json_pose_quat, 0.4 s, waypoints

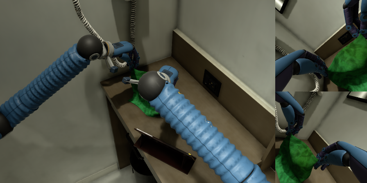R 724 -253 174, 33 8 -94, 92 -24 31, 0, tips 13 36 144, 25 47 143, 6 48 143, -10 42 137. L 812 -101 172, 27 -15 -95, -82 47 -31, 0, tips 14 -35 144, 24 -47 143, 6 -47 143, -10 -42 138. Camera 52 -406 846, 66 25 -71, 31 -95 -5
{"right": {"position": [0.724, -0.253, 0.174], "rotation": [0.074, 0.770, 0.614, 0.158], "gripper": 0.000, "thumb": [0.013, 0.036, 0.144], "index": [0.025, 0.047, 0.143], "middle": [0.006, 0.048, 0.143], "ring": [-0.010, 0.042, 0.137]}, "left": {"position": [0.812, -0.101, 0.172], "rotation": [0.079, -0.495, 0.854, -0.136], "gripper": 0.000, "thumb": [0.014, -0.035, 0.144], "index": [0.024, -0.047, 0.143], "middle": [0.006, -0.047, 0.143], "ring": [-0.010, -0.042, 0.138]}}

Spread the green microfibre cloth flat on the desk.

{"right": {"position": [0.778, -0.289, 0.134], "rotation": [0.045, 0.775, 0.613, 0.149], "thumb": [0.016, 0.052, 0.142], "index": [0.021, 0.036, 0.139], "middle": [0.006, 0.042, 0.139]}, "left": {"position": [0.866, -0.136, 0.132], "rotation": [0.064, -0.497, 0.858, -0.113], "thumb": [0.016, -0.051, 0.142], "index": [0.021, -0.037, 0.138], "middle": [0.006, -0.041, 0.140], "ring": [-0.010, -0.043, 0.138]}}
